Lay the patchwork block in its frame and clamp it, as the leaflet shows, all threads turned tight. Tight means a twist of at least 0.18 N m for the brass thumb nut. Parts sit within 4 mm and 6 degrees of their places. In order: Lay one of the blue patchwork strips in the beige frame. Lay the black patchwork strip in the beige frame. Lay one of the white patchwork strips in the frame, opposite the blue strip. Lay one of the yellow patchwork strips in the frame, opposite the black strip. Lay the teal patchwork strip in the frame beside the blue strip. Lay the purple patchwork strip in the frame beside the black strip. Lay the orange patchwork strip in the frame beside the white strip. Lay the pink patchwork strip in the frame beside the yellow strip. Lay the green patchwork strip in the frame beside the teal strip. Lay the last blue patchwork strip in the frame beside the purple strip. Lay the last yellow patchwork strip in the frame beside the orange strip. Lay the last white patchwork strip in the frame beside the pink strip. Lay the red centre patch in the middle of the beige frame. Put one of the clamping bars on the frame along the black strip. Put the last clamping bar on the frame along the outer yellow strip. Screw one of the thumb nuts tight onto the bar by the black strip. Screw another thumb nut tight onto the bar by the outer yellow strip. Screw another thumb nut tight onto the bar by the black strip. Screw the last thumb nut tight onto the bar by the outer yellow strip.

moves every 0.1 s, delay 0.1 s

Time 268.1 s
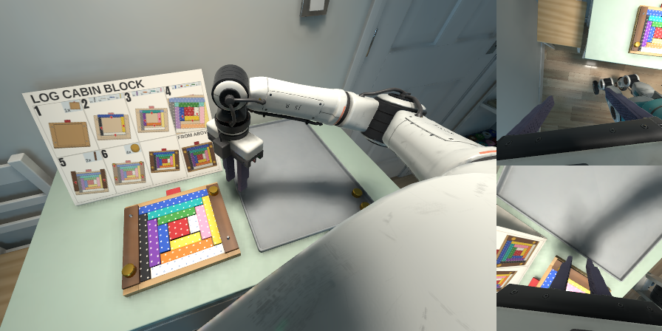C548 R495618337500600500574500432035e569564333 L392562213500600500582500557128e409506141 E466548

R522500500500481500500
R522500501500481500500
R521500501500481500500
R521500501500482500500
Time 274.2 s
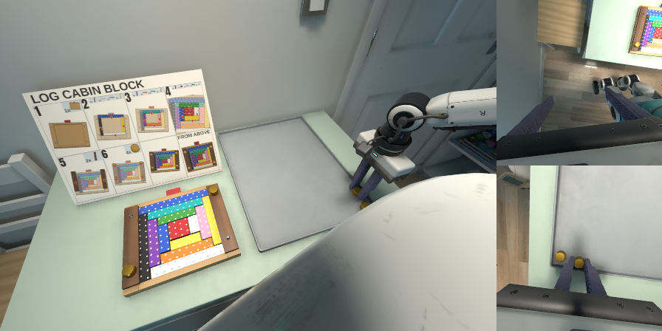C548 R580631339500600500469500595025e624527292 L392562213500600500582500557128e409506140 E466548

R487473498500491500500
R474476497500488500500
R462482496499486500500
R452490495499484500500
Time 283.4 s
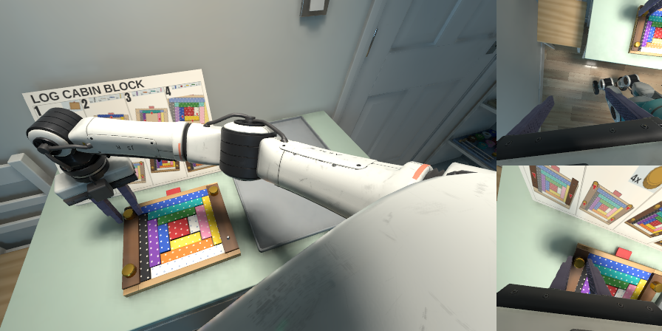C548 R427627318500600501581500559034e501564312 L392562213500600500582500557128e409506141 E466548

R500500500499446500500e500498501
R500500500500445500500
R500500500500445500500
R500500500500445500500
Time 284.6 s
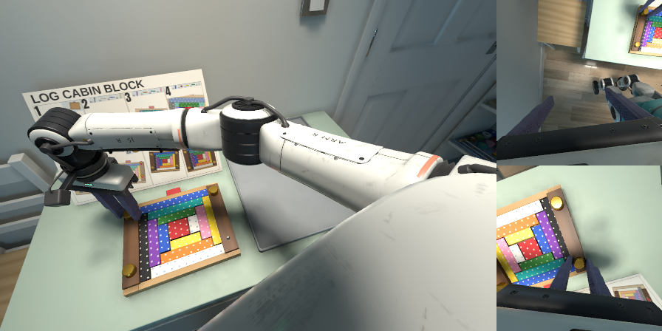C548 R427627318500600500400500503034e502557315 L392562213500600500582500557128e409506141 E466548

R500500500500445499500
R500500500500445500500
R500500500500449500500
R500500500500468500500
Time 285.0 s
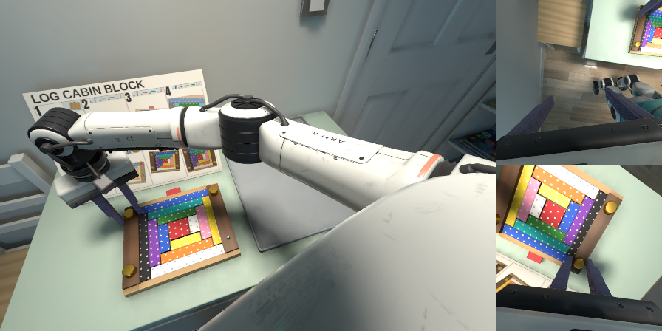C548 R427627318500600500430500429034e502557315 L392562213500600500582500557128e409506141 E466548

hold
hold
R500500500500500500465
hold
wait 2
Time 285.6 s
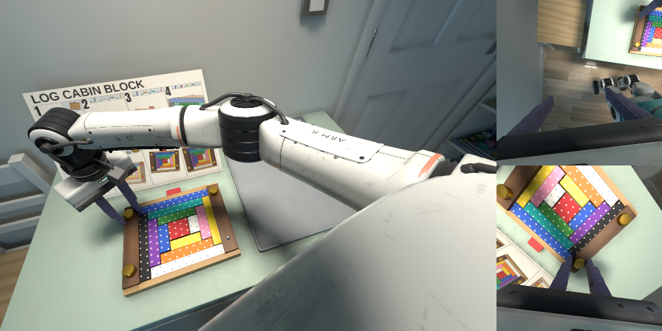C548 R427627318500600500444500417034e502556316 L392562213500600500582500557128e409506141 E466548

hold
hold
R500500500500504500500
R500500500500523500500
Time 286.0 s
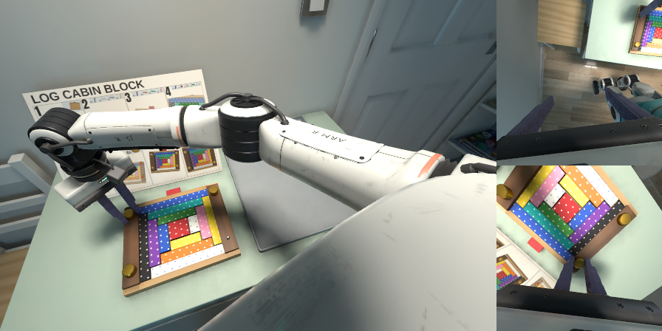C548 R427627318500600500444500417025e502556316 L392562213500600500582500557128e409506141 E466548

R500500500500544500500
R500500500500554500500
R500500500500555500500
R500500500500555500500e500507498
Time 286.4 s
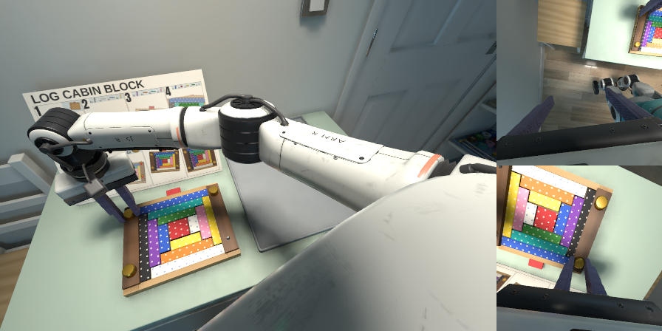C548 R427627318500600500409500458025e502557315 L392562213500600500582500557128e409506141 E466548

R500500500500555500500
R500500500500556500500
R500500500500556500500
R500500500500555500500
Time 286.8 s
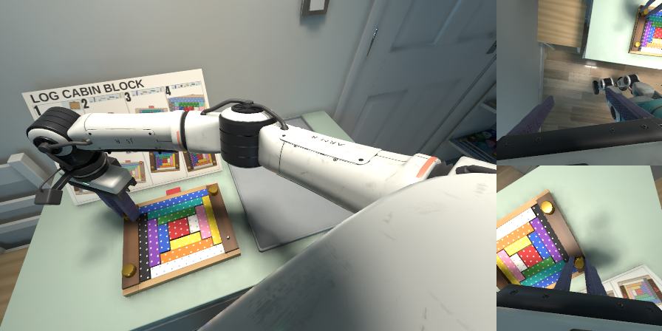C548 R427627318500600500408500539025e502558315 L392561213500600500582500557128e409506141 E466548

R500500500500555500500
R500500500500555500500
R500500500500556500500
R500500500500556500500e500507497
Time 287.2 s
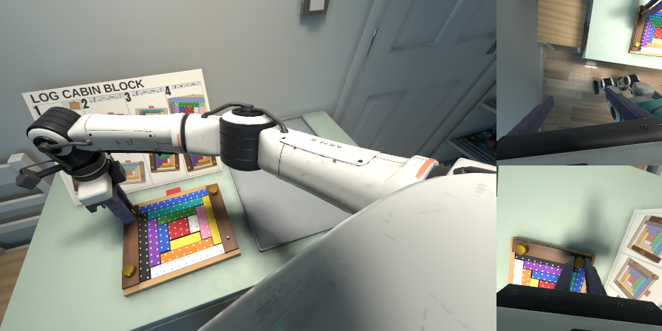C548 R427627318500600500467500594025e502560314 L392562213500600500582500557128e409506141 E466548

R500500500500555500500
R500500500500555500500
R500500500500555500500
R500500500500555500500
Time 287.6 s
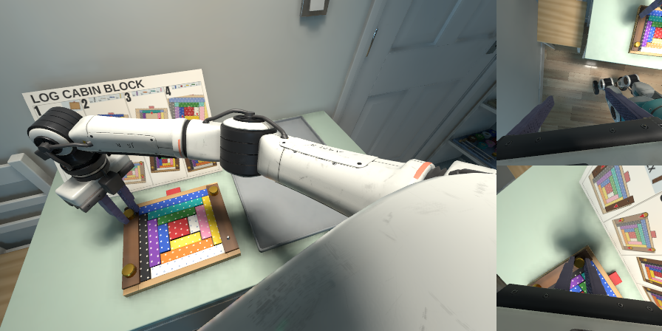C548 R427627318500600500548500588025e501562313 L392562213500600500582500557128e409506141 E466548

R500500500500556500500
R500500500500556500500e499508495
R500500500500555500500
R500500500500555500500
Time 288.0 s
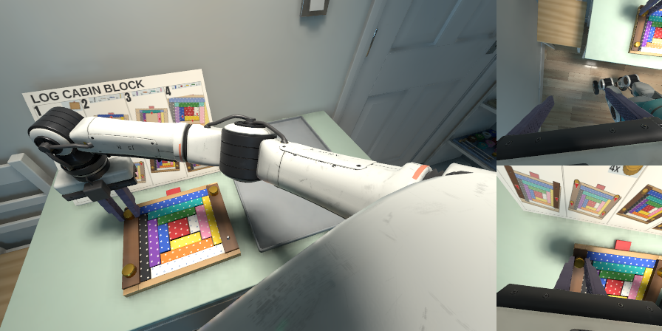C548 R427627318500600500597500523025e501565312 L392562213500600500582500557128e409506141 E466548

R500500500500555500500
R500500500500555500500
R500500500500555500500
R500500500500556500500
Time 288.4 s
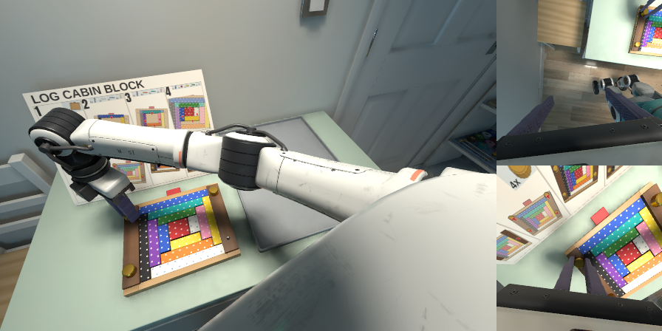C548 R427627318500600500583500444025e501568310 L392562213500600500582500557128e409506141 E466548

R500500500500552500510
R500500500500532500509
R500500500500511500500
hold
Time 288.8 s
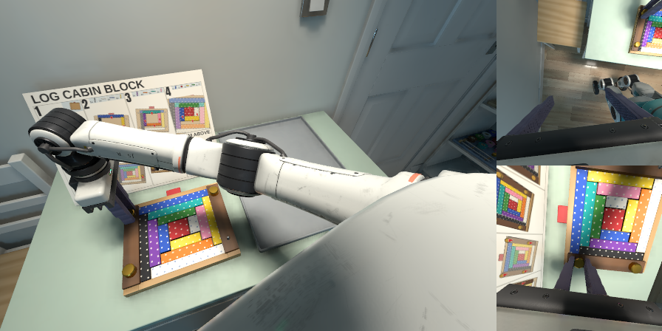C548 R427627318500600500528500404033e501570309 L392562213500600500582500557128e409506141 E466548

hold
hold
R500500500500477500500
R500500500500454500500e500497503
R500500500500445500500
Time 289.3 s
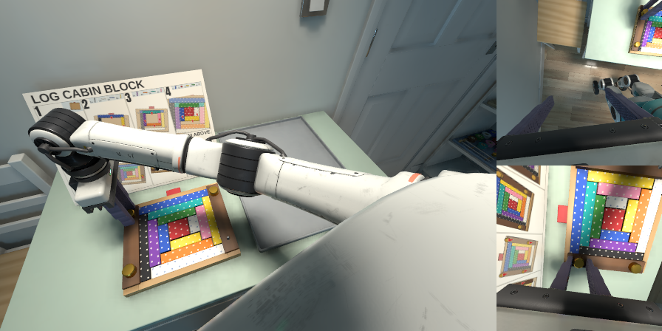C548 R427627318500600500539500408034e501569309 L392562213500600500582500557128e409506141 E466548

R500500500500445500500
R500499500500445500500
R500500500500445500500
R500500500500445500500
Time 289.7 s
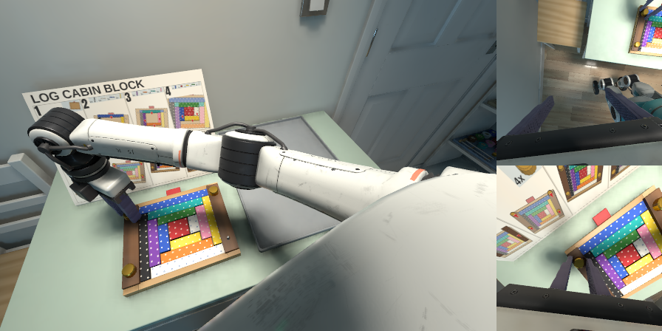C548 R427627318500600500594500467034e501566311 L392562213500600500582500557128e409506141 E466548

R500500500500445500500
R500500500500445500500
R500500500500444500500e500497502
R500500500500444500500
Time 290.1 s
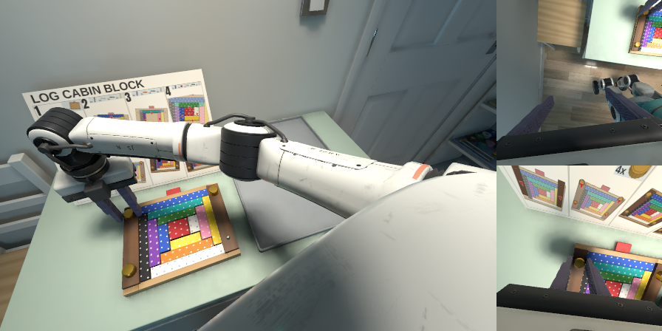C548 R427627318500600500588500547034e501563312 L392562213500600500582500557128e409506141 E466548

R500500500500445500500
R499500500500445500500
R500500500500445500500
R500500500499445500500
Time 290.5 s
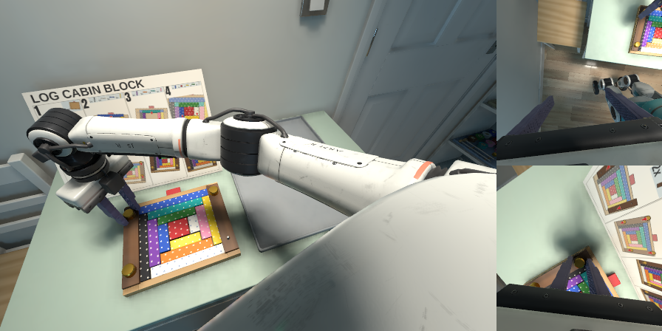C548 R427627318500600500524500597034e502562313 L392561213500600500582500557128e409506141 E466548

R500499500499445500500
R500500500500445500500
R500500500500445500500
R500500500500444500500e500499500
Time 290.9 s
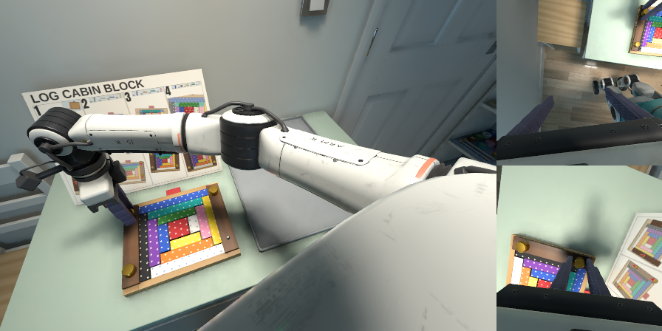C548 R427627318500600500444500583034e502559315 L392562213500600500582500557128e409506141 E466548

R500500501500444500500
R500500500500445500500
R500499500500445500500
R500500499500445500500
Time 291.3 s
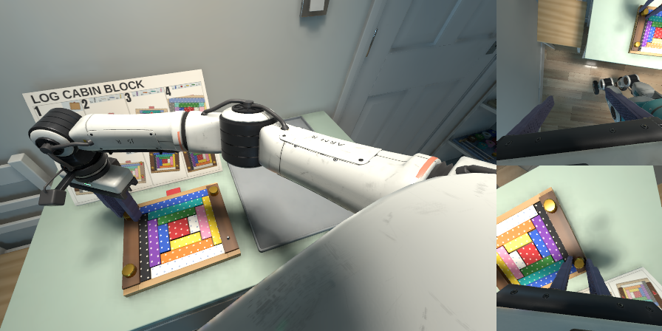C548 R427627318500600500401500514034e502558315 L392562213500600500582500557128e409506141 E466548

R500500500500445500500
R500500500500445500500
R500500501500448500500
R500500500500467500500
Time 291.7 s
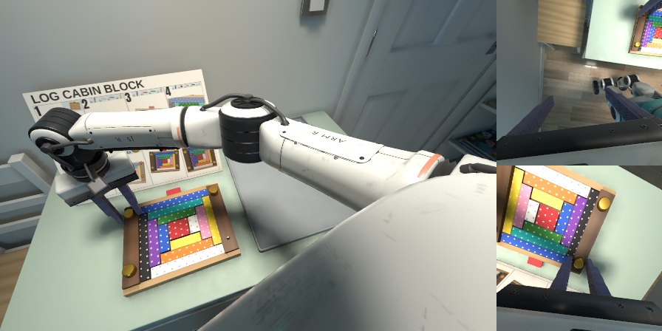C548 R427627318500600500429500429034e502556316 L392562213500600500582500557128e409506141 E466548

hold
hold
R500500500500500500466
hold
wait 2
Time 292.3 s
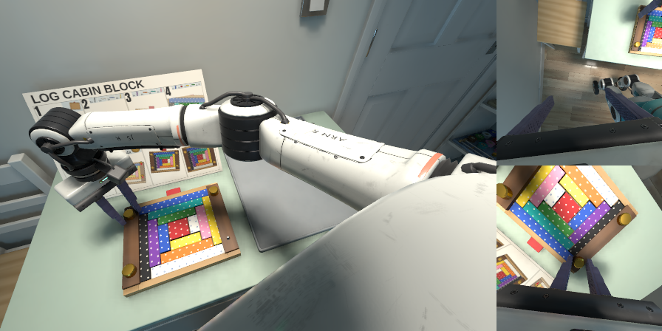C548 R427627318500600500444500417034e502556316 L392562213500600500582500557128e409506141 E466548

hold
hold
R500500500500504500500
R500500500500523500500
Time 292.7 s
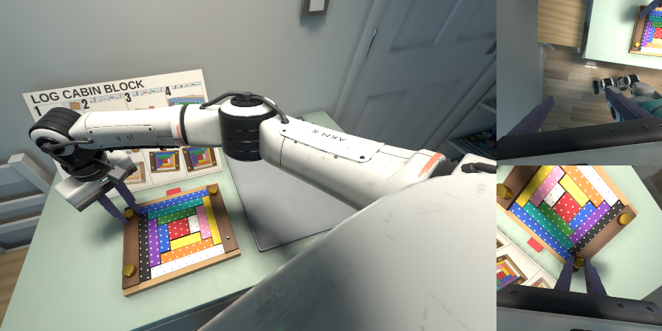C548 R427627318500600500444500417025e502556316 L392562213500600500582500557128e409506141 E466548

R500500500500544500500e499504499
R500500500500554500500
R500500500500555500500
R500500500500555500500
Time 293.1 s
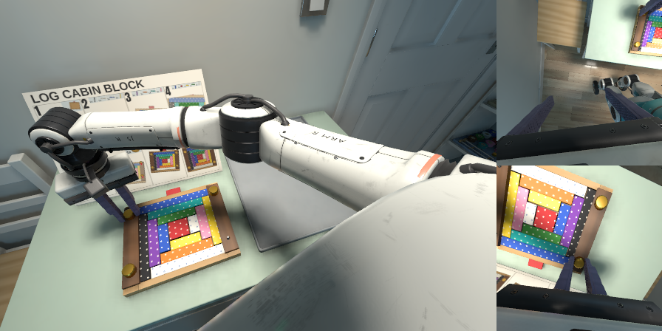C548 R427627318500600500409500458025e502557316 L392562213500600500582500557128e409506141 E466548

R500500500500555500500
R500500500500556500500e499507497
R500500500500556500500
R500500500500555500500
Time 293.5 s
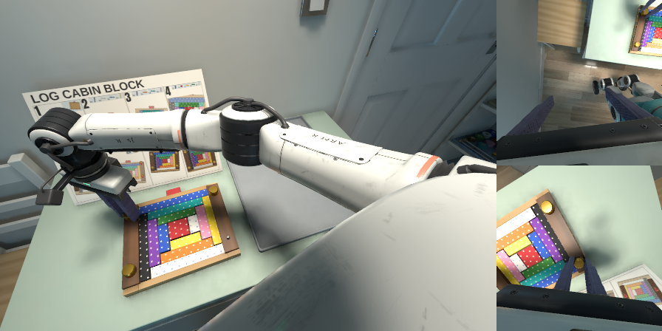C548 R427627318500600500408500539025e502558315 L392562213500600500582500557128e409506141 E466548

R500500500500555500500
R500500500500555500500
R500500500500555500500
R500500500500556500500
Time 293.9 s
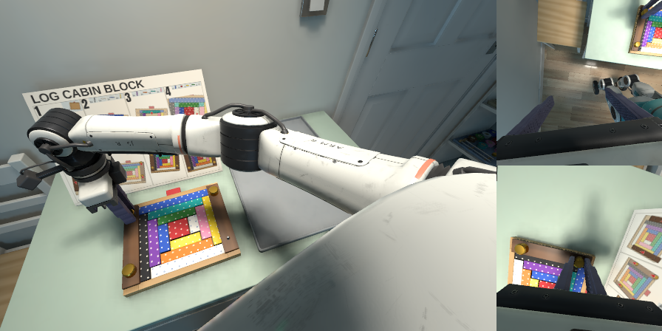C548 R427627318500600500467500594025e502560314 L392562213500600500582500557128e409506141 E466548

R500500500500556501500
R500500500500555501500
R500500500500555500500e499508496
R500500500500556500500
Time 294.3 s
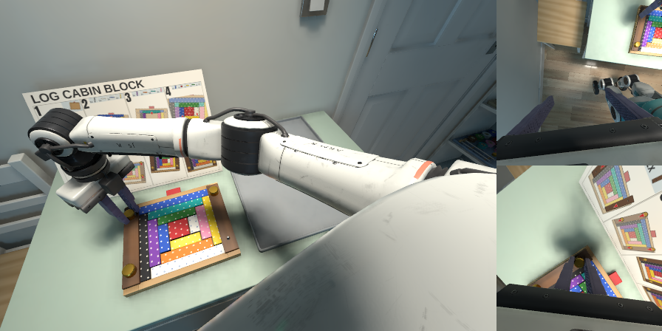C548 R427627318500600500548500588025e502562314 L392562213500600500582500557128e409506141 E466548

R500500500500556500500
R500500500500555500500
R500500500500555500500
R500500500500555500500
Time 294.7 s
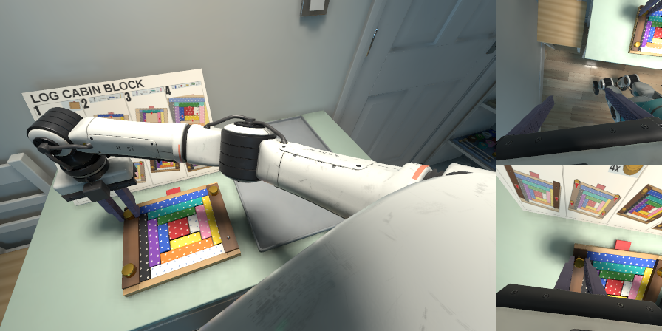C548 R427627318500600500597500523025e501565312 L392561213500600500582500557128e409506141 E466548

R500500500500555500500
R500500500500555500500e499508494
R500500500500556500500
R500501500500556500500
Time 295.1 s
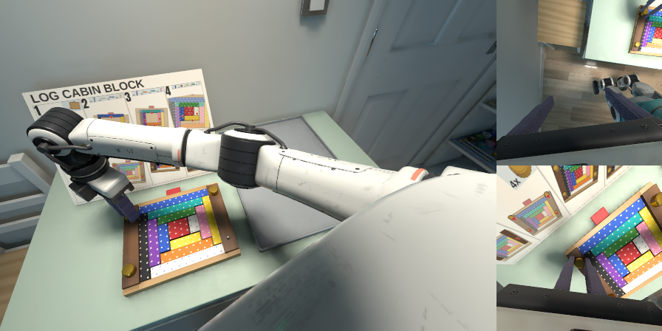C548 R427627318500600500583500444025e501567310 L392561213500600500582500557128e409505141 E466548

R500501500500551500510
R500501500500532500509
hold
hold
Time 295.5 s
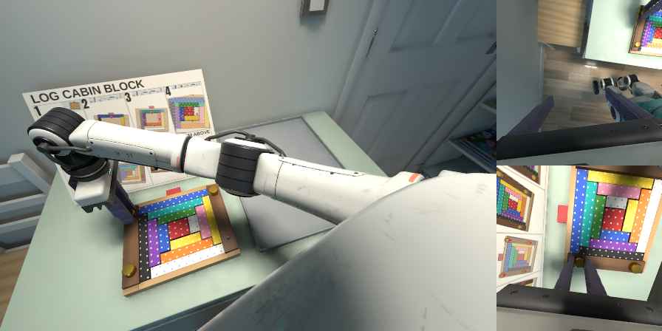C548 R427627318500600500528500404025e500569308 L392562213500600500582500557128e409506141 E466548

R500500500500500500500
R500500500
hold
hold
R500500500500477500500
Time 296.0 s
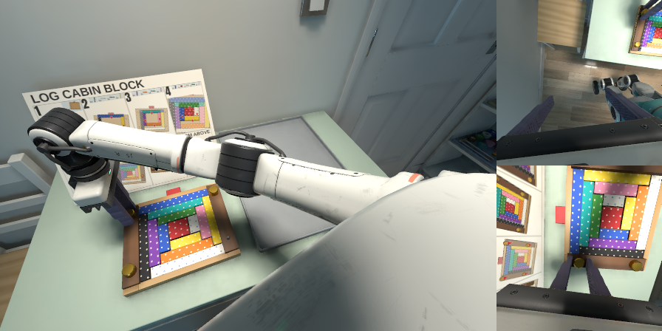C548 R427627318500600500526500404034e500569308 L392562213500600500582500557128e409506141 E466548

R500500500500454500500
R500499500500445500500
R500500500500445500500
R500500500500445500500
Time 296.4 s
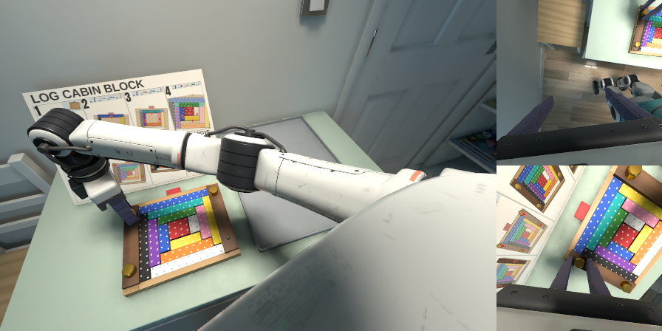C548 R427627318500600500573500431034e501567310 L392562213500600500582500557128e409506141 E466548

R500500500500445501500
R500500500500444500500e502497503
R500500500500444500500
R499499499500445500500
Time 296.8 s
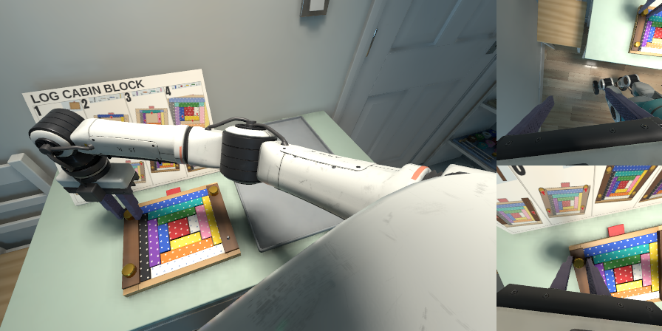C548 R427627318500600500600500508034e501565312 L392562213500600500582500557128e409506141 E466548

R500499500500445500500
R500500500500445500500
R500500500500445500500
R500500500499445500500
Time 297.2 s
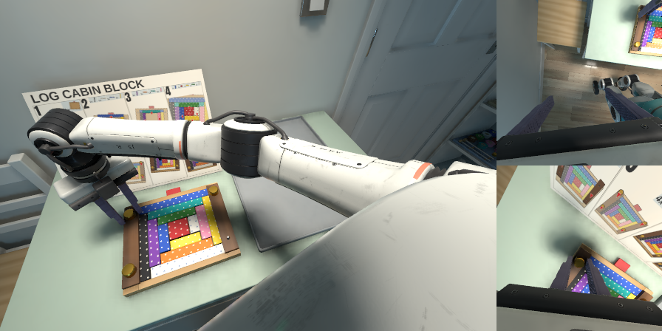C548 R427627318500600500561500579034e502562313 L392562213500600500582500557128e409506141 E466548

R500500500499445500500
R500500501500445500500e499499500
R500500500500444500500
R500500499500444500500
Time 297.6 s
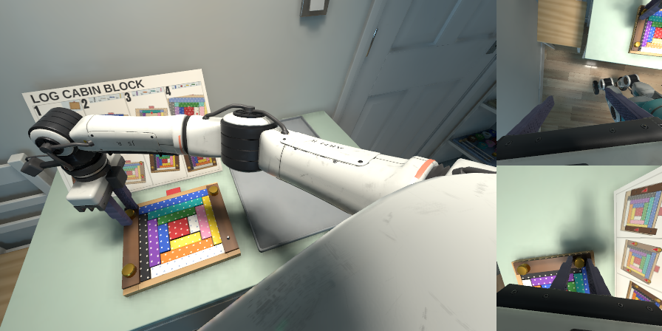C548 R427627318500600500483500599034e502561314 L392562213500600500582500557128e409506141 E466548

R500500501500445500500
R500500500500445500500
R500500500500445500500
R500500500500445500500
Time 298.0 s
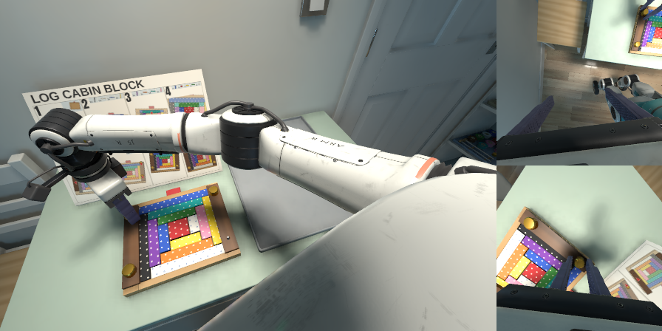C548 R427627318500600500415500553034e502559315 L392562213500600500582500557128e409506141 E466548

R500500500500445500500
R500500500500445500500
R500500500500444500500
R500500500500444500500
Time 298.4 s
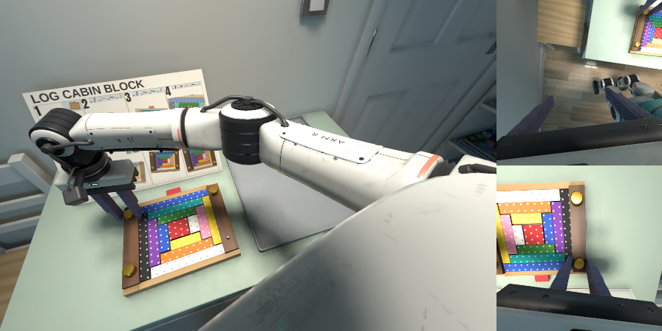C548 R427627318500600500404500474034e502557315 L392562213500600500582500557128e409506141 E466548

R500500500500449500500
R500500500500468500500
hold
hold
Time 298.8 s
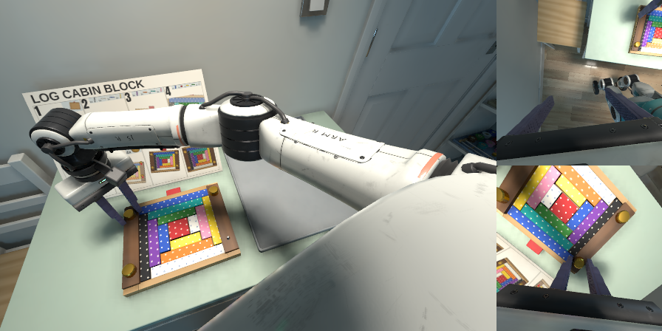C548 R427627318500600500443500418034e502555316 L392562213500600500582500557128e409506141 E466548

R500499500500500500466
hold
hold
hold
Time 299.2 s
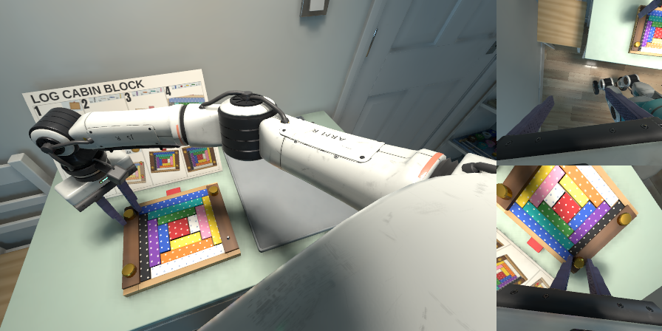C548 R427627318500600500444500417034e502555316 L392562213500600500582500557128e409506141 E466548

hold
hold
R500500500500504500500
R500501500500523500500e498506498
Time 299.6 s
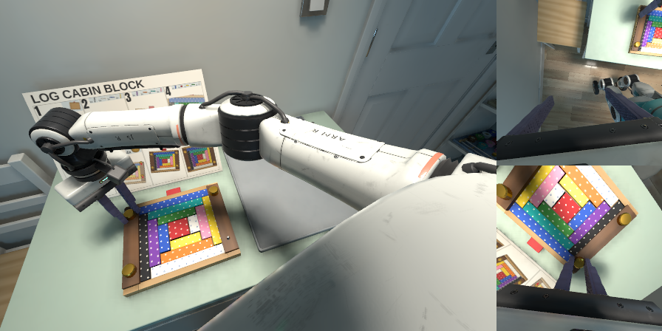C548 R427627318500600500444500417025e502555316 L392562213500600500582500557128e409506141 E466548

R500501500500544500500
R500501500500554500500
R500501500500555500500
R500501500500555500500
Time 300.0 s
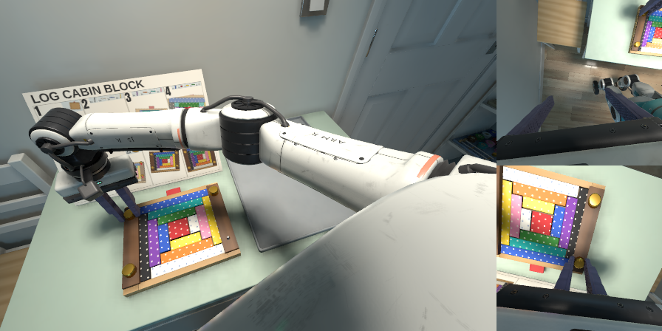C548 R427627318500600500405500468025e502557315 L392562213500600500582500557128e409506141 E466548

R500501500500555500500
R500501500500555500500
R500501500500556500500
R500501500500556500500
